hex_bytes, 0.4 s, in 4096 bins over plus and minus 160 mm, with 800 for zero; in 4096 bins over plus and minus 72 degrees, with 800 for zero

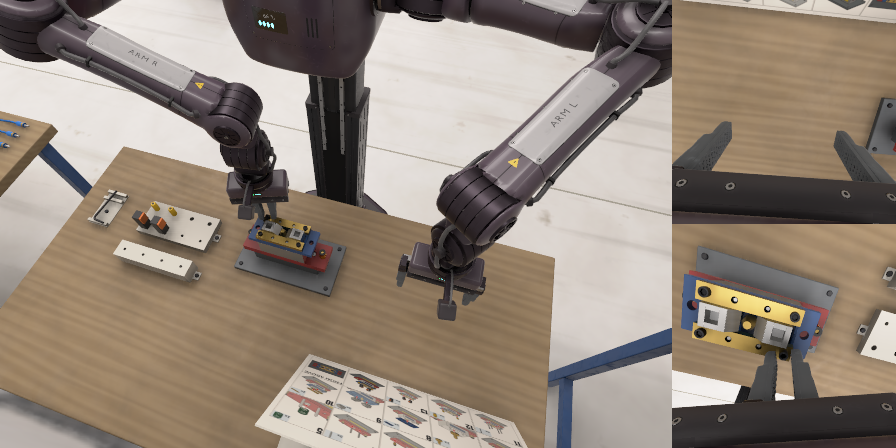R -166 707 430, -1 100 0, -100 -1 -4, 15. L 160 685 249, 0 100 0, -95 0 31, 110. Base. Camera 857, -2 87 49, 100 3 0

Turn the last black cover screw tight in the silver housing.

80A8287FA8078014A7FFF800800800800800800000800800800
